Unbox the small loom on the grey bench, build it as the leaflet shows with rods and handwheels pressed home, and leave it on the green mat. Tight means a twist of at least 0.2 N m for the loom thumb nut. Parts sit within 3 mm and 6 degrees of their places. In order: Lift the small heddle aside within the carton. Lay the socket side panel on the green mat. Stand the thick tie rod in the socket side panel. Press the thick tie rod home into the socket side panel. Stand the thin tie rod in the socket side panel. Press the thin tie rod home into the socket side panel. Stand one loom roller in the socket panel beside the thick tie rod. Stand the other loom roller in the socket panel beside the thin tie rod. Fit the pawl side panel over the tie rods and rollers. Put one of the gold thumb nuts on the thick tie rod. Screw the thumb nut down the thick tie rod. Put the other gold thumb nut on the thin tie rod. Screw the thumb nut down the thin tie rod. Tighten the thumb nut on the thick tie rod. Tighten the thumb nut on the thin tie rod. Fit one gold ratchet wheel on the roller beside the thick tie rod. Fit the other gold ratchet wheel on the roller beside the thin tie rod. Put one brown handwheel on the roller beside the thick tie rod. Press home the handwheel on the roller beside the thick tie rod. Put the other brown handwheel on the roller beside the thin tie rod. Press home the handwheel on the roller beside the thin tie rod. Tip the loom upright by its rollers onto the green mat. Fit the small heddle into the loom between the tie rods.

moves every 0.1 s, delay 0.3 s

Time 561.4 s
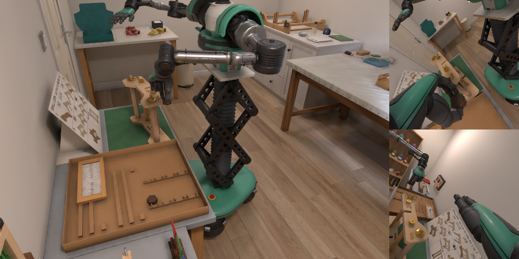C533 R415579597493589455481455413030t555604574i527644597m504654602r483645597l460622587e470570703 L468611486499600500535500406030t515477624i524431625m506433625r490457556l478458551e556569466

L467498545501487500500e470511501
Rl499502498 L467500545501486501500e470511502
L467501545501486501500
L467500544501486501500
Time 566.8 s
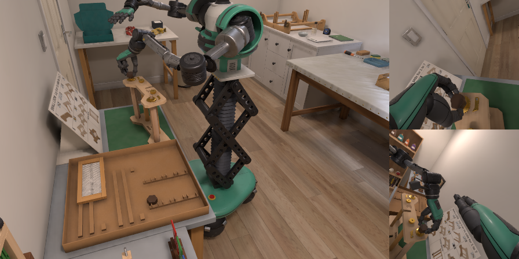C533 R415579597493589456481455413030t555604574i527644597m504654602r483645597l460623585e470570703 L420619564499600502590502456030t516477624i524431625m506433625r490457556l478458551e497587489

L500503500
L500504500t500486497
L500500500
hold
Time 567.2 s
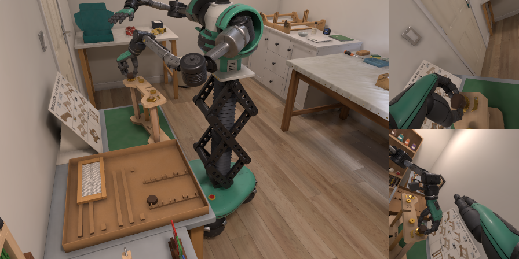C533 R415579597493589456481455413030t555604574i527644597m504654602r483645597l460623585e470570703 L420621564499600502590502456030t516477624i524431625m506433625r490457556l478458551e498588489

hold
hold
hold
hold
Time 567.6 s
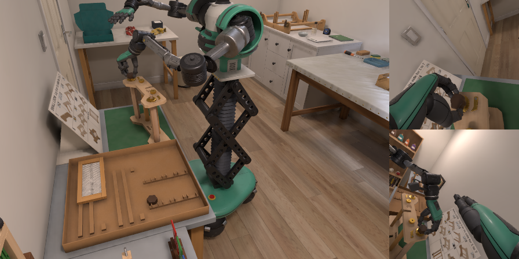C533 R415579597493589456481455413030t555604574i527644597m504654602r483645597l460623585e470570703 L420621564499600502590502456030t515477624i524431625m506433625r490457556l478458551e498588489

Lt501488498i499507499m500505499
Lt500495499i500503499m500502499
Lt500501500i500499500m500499500
Lt500501500
Lt500501500i500498500m500498500
Lt500502500i500498500m500498500
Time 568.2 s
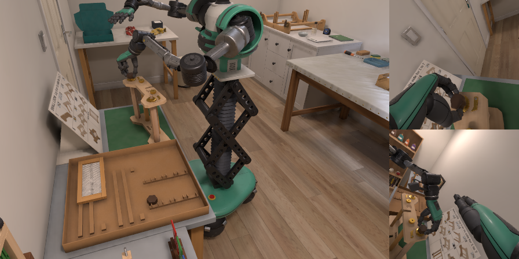C533 R415579597493589456481455413030t555604574i527644597m504654602r483645597l460623585e470570703 L420621564499600502590502456031t514477624i524431625m506432625r490457556l478458551e498588489

Lt500504500i500495500m500495500
Lt500504500m500494500r500501502l500501501
Lr500502506l501502505
Lr500501504l500502504
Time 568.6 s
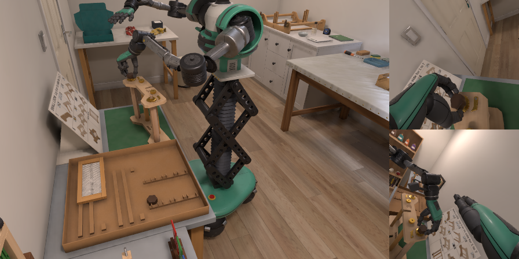C533 R415579597493589456481455413030t555604574i527644597m504654602r483645597l460623585e470570703 L420621564499600502590502456036t514480624i524428625m506430625r490457556l478458551e498588489

Lt501500500r500501506l501502506
Li499499500r500501505
Lr500501505l501500504
Ll500500502
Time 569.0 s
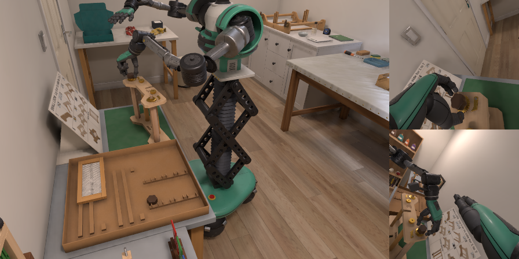C533 R415579597493589456481455413030t555604574i527644597m504654602r483645597l460623585e470570703 L420621564499600502590502456044t514483624i524425625m507424625r490459560l478460555e498588489

hold
R500500501 L501498500t500501500i500499500m500499500
R497500508 L501490499500499501500
R493499518500499500500 L500478498501498501500m500499500
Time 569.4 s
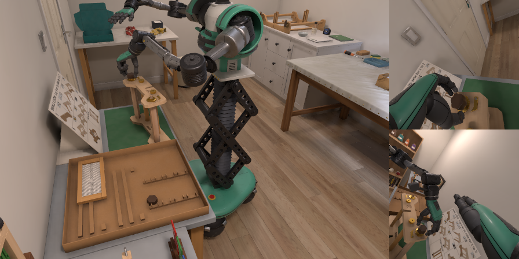C533 R415579597493589456481455413030t555604574i527644597m504654602r483645597l460623585e470570703 L420621564499600502590502456044t515483624i523424625m507424625r490460566l479461560e498588489

R489499521500498500500 L497470488501494503500
R487499516500498500500 L494469475502490504500
R492501492500497500500 L491476460502485506500
R501502465500497500500 L488483451503483507500
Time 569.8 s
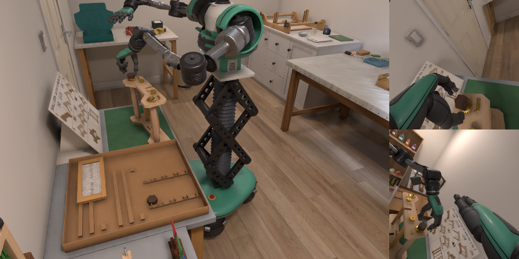C533 R412579603493589455482455413030t555604574i527644597m504654602r483645597l460623585e472569705 L419613562497600503591504459045t515483624i523423625m507423625r490460566l479461560e498585488

R508508448500497500500 L487489446504482507500
R510514447500497501500 L488491446504481507500
R510525454500497501500e481513479 L489491448503481507500e521496485
R510534462499497501500e486513482 L489491450503481507500e520495487
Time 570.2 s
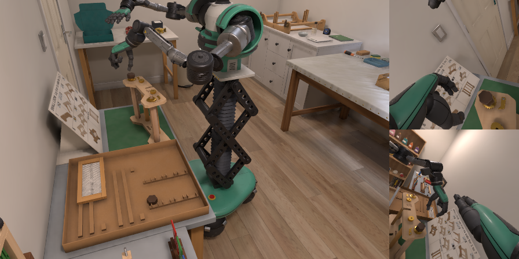C533 R412580593496589455485455412030t555604574i527644597m504654602r483645597l460623585e464574698 L414605544487599506597514481046t515483624i523423625m507423625r490460566l479461560e506584480

R509541468499497500500 L491492450503481507500
R509545471499497500500 L494493449503481508500
R508547472499497500500 L498495447503482508500
R508546473499497501500 L502495446503482508500
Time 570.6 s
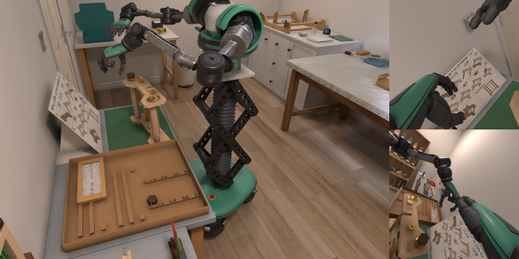C533 R415593576497589455490455412030t555604574i527644597m504654602r483645597l460623585e457580690 L410602523475597506597524509046t515483624i523423625m507423625r490460566l479461560e514582475

R509546473500497501500 L506497447503481507500
R509546473500498501500e495519481 L509497448503481507500
R508544477500498500500e497518483 L511498449503481507500
R505540483499498500500e499518485 L513500449503481507500
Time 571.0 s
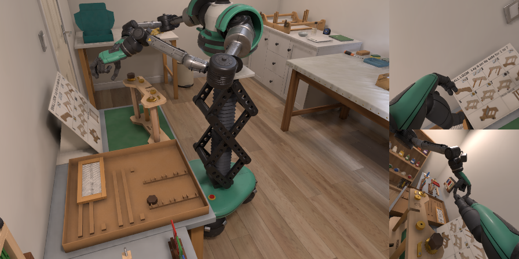C533 R419612565499589454494454411030t555604574i527644597m504654602r483645597l460623585e455589683 L410600501464593502588533534046t515483624i523423625m507423625r490460566l479461560e524583471

R503533491 L514501449503481507500e525493493
R501525497 L515501449503481506500
R500513500 L516502450504481502500
R500505501 L517507451505482497500
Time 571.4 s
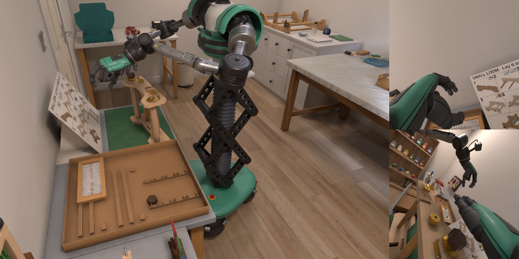C533 R421629557500589454496454411030t555604574i527644597m504654602r483645598l460623585e455596677 L414600479455589496572539557046t515483624i523423625m507423625r490460566l479461560e534581468

R500500500 L518512453505482494500
R500500500 L519518455505481493500
L521524459505481493500
L523529464506481493500
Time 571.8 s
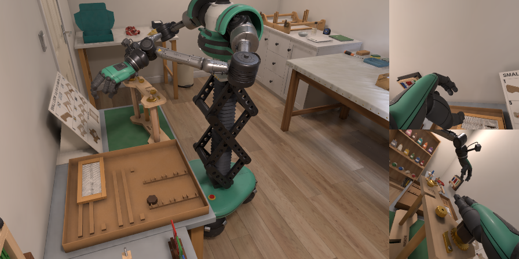C533 R421632557500588453496453412030t555604574i527644597m504654602r483645598l460623585e455598676 L421602459458590490555534576046t515483624i523423625m507423625r490460566l479461560e539579467

L524534469506481493500
L524537473506482494500
L524539475505482494500
L525540475505481493500e498504501
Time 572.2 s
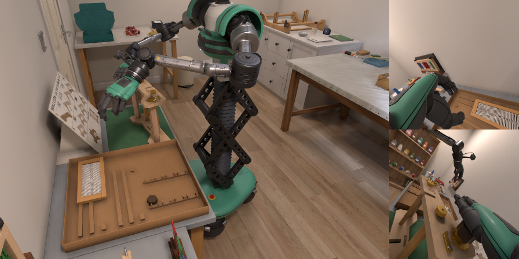C533 R421632557500588453496453412030t555604574i527644597m504654602r483645598l460623585e455598676 L431614444470595488535522591046t515483624i523423625m507423625r490460566l479461560e540580467

L525540476505481493500
L525539475506481494500
L525540475506482494500
L525540475506482493500
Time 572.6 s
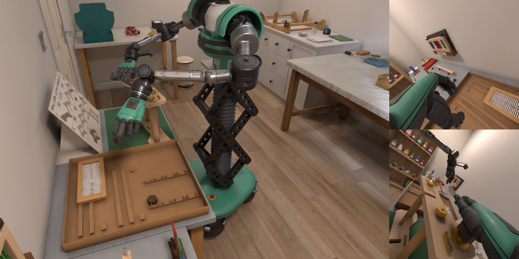C533 R421633557500588453496453412030t555604574i527644597m504654602r483645598l460623585e455598676 L442630433481598489512513598046t515483624i523423625m507423625r490460566l479461560e540583467

L525540475505482493500
L525541475505482493500
L521541478504484495500
L516541483504487496500
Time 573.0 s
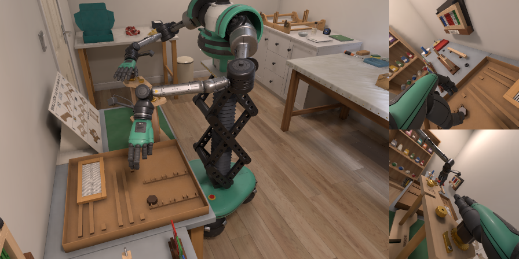C533 R421632557500588453496453412030t555604574i527644597m504654602r483645598l460623585e455598676 L452647423492600495487504599046t515483624i523423625m507423625r490460566l479461560e536587469

L509535490502492497500
L504527496501495498500
L501515500
L500506501
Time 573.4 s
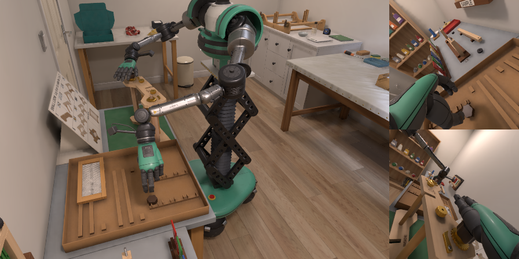C533 R421632557500589453496454412030t555604574i527644597m504654602r483645598l460623585e455598676 L460663416499600500469500595046t515483624i523423625m507423625r490460566l479461560e529593473

hold
hold
R500501500
R500503500
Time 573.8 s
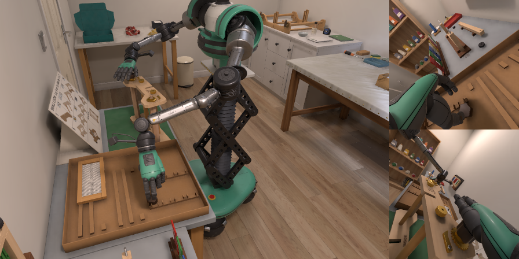C533 R421632557500588453496453412030t555604574i527644597m504654602r483645598l460623585e455598676 L460667416500600500467500594046t515483624i523423625m507423625r490460566l479461560e527595474

R500505500
R500505500
R501505500
R501505500
R500505500
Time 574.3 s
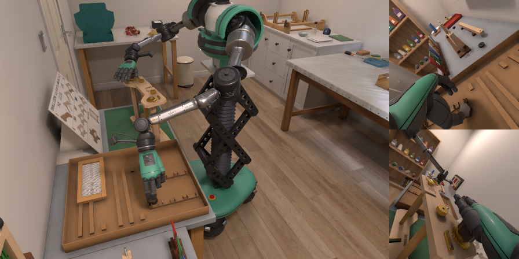C533 R421634557500589453496454412030t555604574i527644597m504654602r483645598l460623585e455599676 L460667416500600500467500594046t515483624i523423625m507423625r490460566l479461560e527595474

R500505500t499501500
R500507500
R500509500t500501500
R499510501
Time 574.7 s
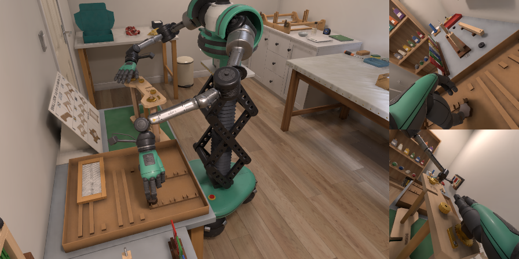C533 R421635557500588453496453412030t555604574i527644597m504654602r483645598l460623585e456599676 L460667416500600500467500594046t515483624i523423625m507423625r490460566l479461560e527595474

R499512501t501500500
R499514500
R499516500
R499518500t497501500
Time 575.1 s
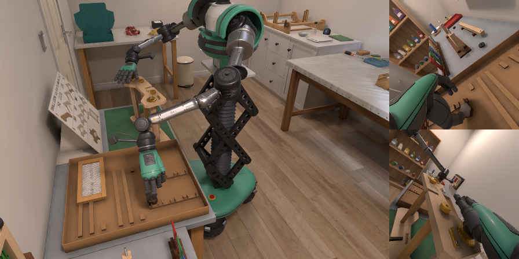C533 R421636557500589454496454411029t556604574i527644597m504654602r483645598l460623585e456599676 L460667416500600500467500594046t515483624i523423625m507423625r490460566l479461560e527595474

R499519501t495501500
R499521500t496501500
R499516499t500500501
R499518501
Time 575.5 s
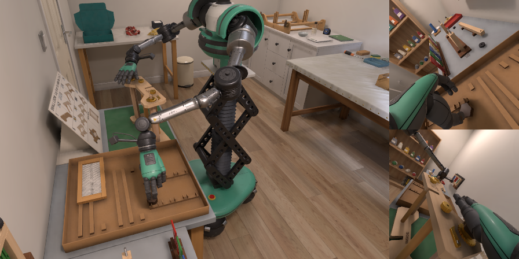C533 R421637558499589455496455411030t556604574i527644597m504654601r483645597l460624585e456600675 L460667416499600500467500594046t515483624i523423625m507423625r490460566l479461560e527595474

R499520501
R499522500
R497501499500500500500t500500499
R497501500
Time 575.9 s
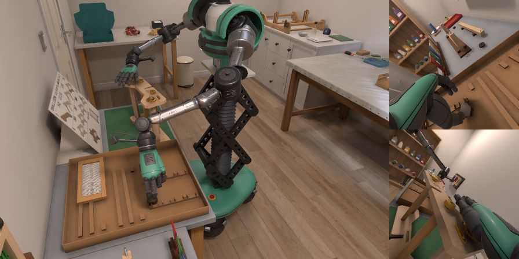C533 R421638557498588453496453412030t555604575i527644597m504654601r483645598l460624585e456601675 L460667417499600500467500594046t515483624i523423625m507423625r490460566l479461560e527595474

hold
Rt499500500
Rt499500500
Rt501500500
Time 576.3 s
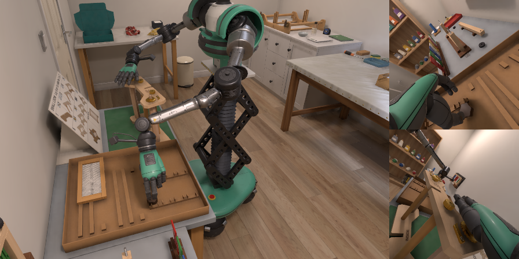C533 R420638557498589454496454411030t556604574i527644597m504654601r483645598l460624585e456600675 L460667416500600500467500594046t515483624i523423625m507423625r490460566l479461560e527595474

Rt499501500
R498498499500500499500
R499491499t499500500
R499482500
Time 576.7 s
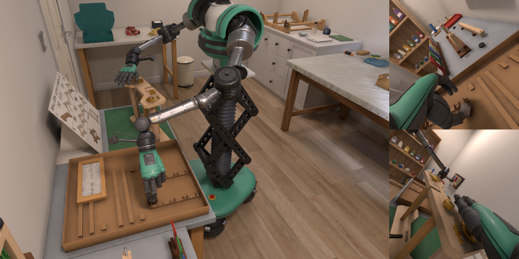C533 R421638557498588453496453412030t556604574i527644597m504654601r483645598l460624585e456601676 L460667416500600500467500594046t515483624i523423625m507423625r490460566l479461560e527595474

R499476500
R500481500
hold
hold
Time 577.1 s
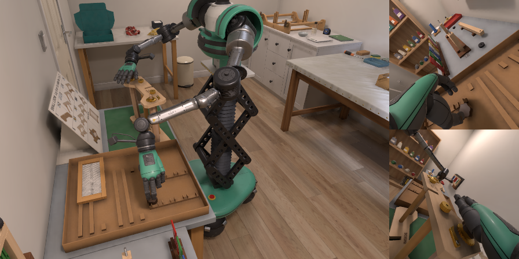C533 R420633557498588453496453412030t555604574i527644597m504654601r483645598l460624585e455598676 L460667416500600500467500594046t515483624i523423625m507423625r490460566l479461560e527595474

hold
L500501501500504500500
L501501501500509500500
L502501501500514500500
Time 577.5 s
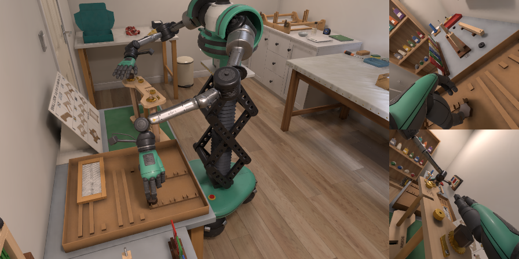C533 R420630557499588453496453412030t555604574i527644597m504654601r483645598l460624585e455598676 L460667416500600500467500594046t515483624i523423625m507423625r490460566l479461560e527595474

L501501501500517500500
L501502501500519500500
L501501501500520500500
L502501502500520500500
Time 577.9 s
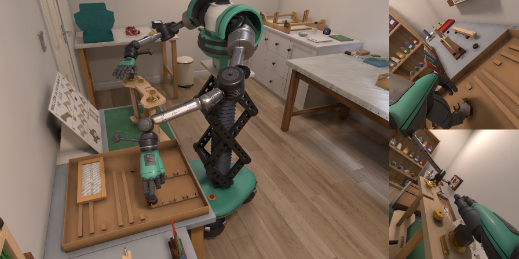C533 R420630557499588453496453412030t555604574i527644597m504654601r483645598l460624585e455598676 L460668417500600500484500599046t515483624i523423625m507423625r490460566l479461560e532594472

L501501502501520501500
L501502502501520501500
L501502501500520500500
L501502501500520500500
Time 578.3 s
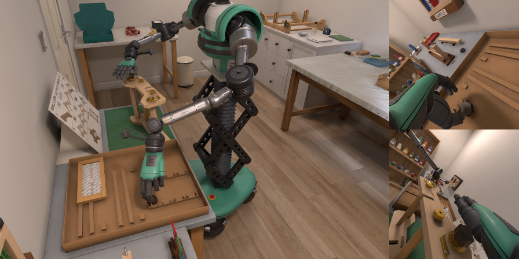C533 R420630557499588453496453412030t555604574i527644597m504654601r483645598l460624585e455598676 L460669417500600500512500599046t515483624i523423625m507423625r490460566l479461560e540592470

L501502501500520500500
L502501501500520500500
L502501502500520500500
L502502501501520501500
